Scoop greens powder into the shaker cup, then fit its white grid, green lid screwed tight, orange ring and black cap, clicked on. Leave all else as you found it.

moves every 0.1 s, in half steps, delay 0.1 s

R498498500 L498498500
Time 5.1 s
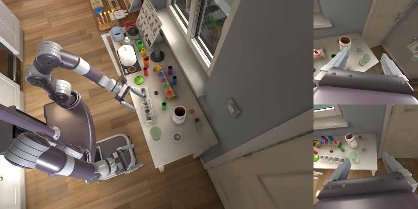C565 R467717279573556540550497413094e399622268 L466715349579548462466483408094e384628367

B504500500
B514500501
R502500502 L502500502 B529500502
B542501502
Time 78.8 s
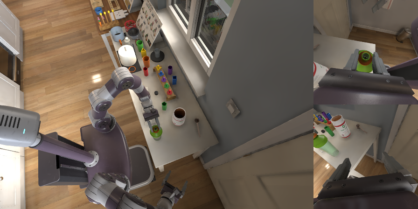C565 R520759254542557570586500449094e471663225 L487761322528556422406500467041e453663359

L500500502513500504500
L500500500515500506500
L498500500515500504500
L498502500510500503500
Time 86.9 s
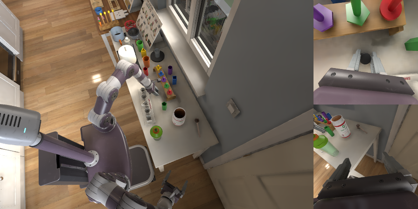C565 R520759255542558570586500449094e471663225 L489803416542591500499500400032e447687391

L499422466495520497500
L497414436493536493500
L497420411490546489500
L497430397488550488500
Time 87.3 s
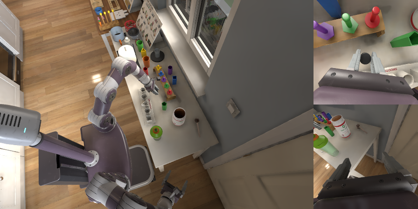C565 R520759255542557570586500449094e471663225 L489787407545589491483498402032e443673385

L498440389486554488500
L495446383486554488500
L493450384488554488500
L493448382488554488500
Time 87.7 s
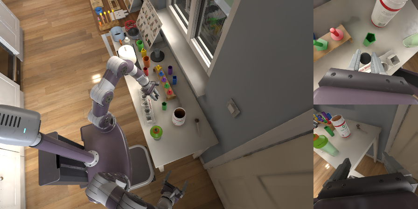C565 R520759255542558570586500449094e471663225 L489775385544584467448494415032e442665377

L493448382488554490500
L493448382486552490500
L491448384486552488500
L489450384486554488500
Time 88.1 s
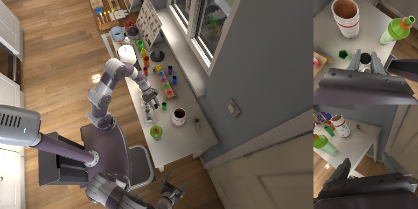C565 R520759255542558570586500449094e471663225 L488765361534577447420494440032e444659367

L490450386488554488500
L491450392488550488500
L491458408488542490500
L490468433491532493500
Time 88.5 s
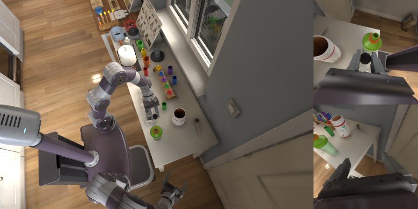C565 R520759255542558570586500449094e471663225 L486755338518571432404498473032e446655357

L493482463493518497500
L496492486
hold
hold
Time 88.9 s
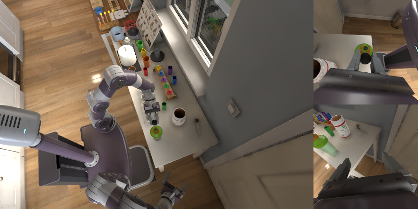C565 R520759255542557570586500449094e471663225 L486752331512568428401499484032e446655355

hold
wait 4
L496500503
hold
hold
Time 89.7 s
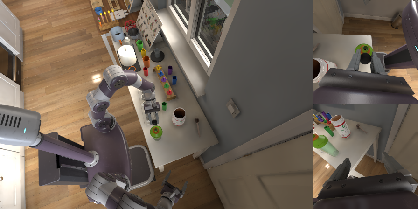C565 R520759255542557570586500449094e471663225 L485752332512568428401499483032e446655355

hold
L502504484502500498500
L503508467
L504510461
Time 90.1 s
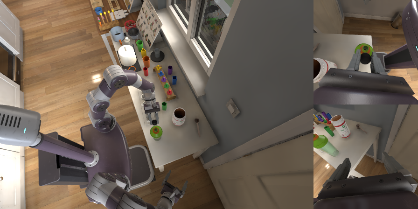C565 R520759255542557570586500449094e471663225 L486753329512568428401500484032e447655354

L505510463
L503508475
L500504488
L499500494
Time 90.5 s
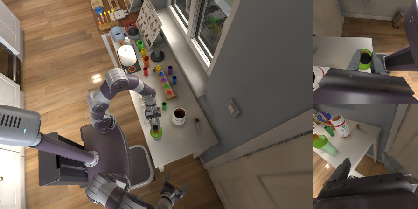C565 R520759255542557570586500449094e471663225 L487755323512568428401500484032e449656351

L499498494
L497498494502500500500
L497500494506500501500
L499502496516500502500
